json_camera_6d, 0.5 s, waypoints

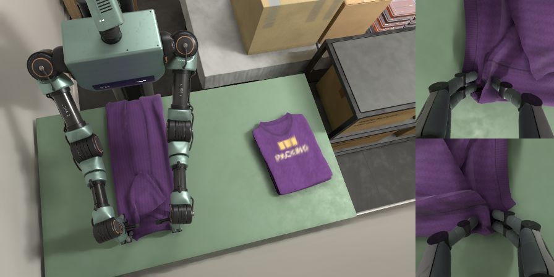R -333 374 1271, 5 26 97, 24 93 -26, 25, tips 0 -21 144, 12 21 146, -12 21 145. L -147 340 1299, -23 31 92, -24 -94 26, 25, tips 0 21 144, 12 -21 145, -12 -22 145. Base. Camera 1364, 8 -33 -94
{"right": {"position": [-0.333, 0.374, 1.271], "rotation": [0.969, -0.246, 0.018, 0.242, 0.935, -0.260], "gripper": 0.025, "thumb": [0.000, -0.021, 0.144], "index": [0.012, 0.021, 0.146], "middle": [-0.012, 0.021, 0.145]}, "left": {"position": [-0.147, 0.340, 1.299], "rotation": [-0.944, 0.159, -0.288, -0.236, -0.937, 0.258], "gripper": 0.025, "thumb": [0.000, 0.021, 0.144], "index": [0.012, -0.021, 0.145], "middle": [-0.012, -0.022, 0.145]}, "base": [0.000, 0.000, 0.000]}

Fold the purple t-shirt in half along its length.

{"right": {"position": [-0.335, 0.370, 1.276], "rotation": [0.969, -0.245, 0.016, 0.241, 0.937, -0.252], "gripper": 0.015, "thumb": [0.000, -0.016, 0.144], "index": [0.012, 0.016, 0.145], "middle": [-0.012, 0.016, 0.145]}, "left": {"position": [-0.148, 0.336, 1.304], "rotation": [-0.944, 0.160, -0.288, -0.236, -0.939, 0.251], "gripper": 0.017, "thumb": [0.000, 0.016, 0.144], "index": [0.012, -0.017, 0.145], "middle": [-0.012, -0.018, 0.146]}, "base": [0.000, 0.000, 0.001]}
